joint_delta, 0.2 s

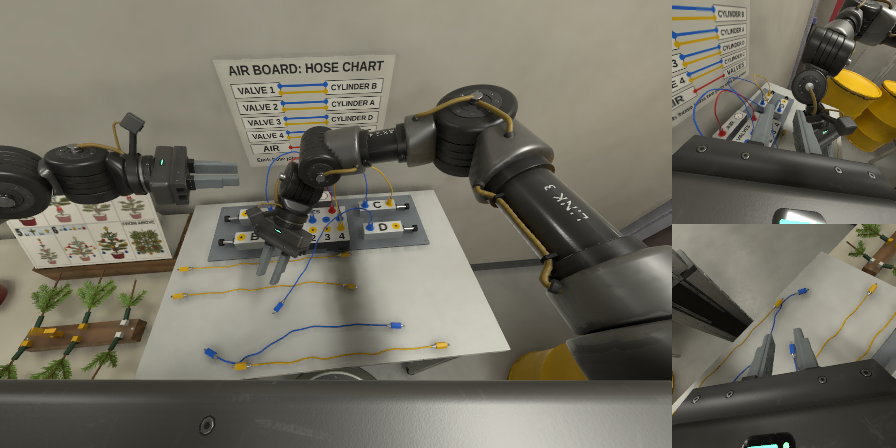R joints 92 -5 -106 87 -43 38 46, 348 147 176, -60 38 -71, 53 85 0, 28. L joints 66 73 -65 127 -24 16 82, 479 204 343, 33 -90 -28, -94 -34 1, 28. Torso joints 781. Base. Head 0 53. Camera 124 1 649, 61 0 -80, 0 -100 0

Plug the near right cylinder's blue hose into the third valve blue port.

R478503491498506477498500
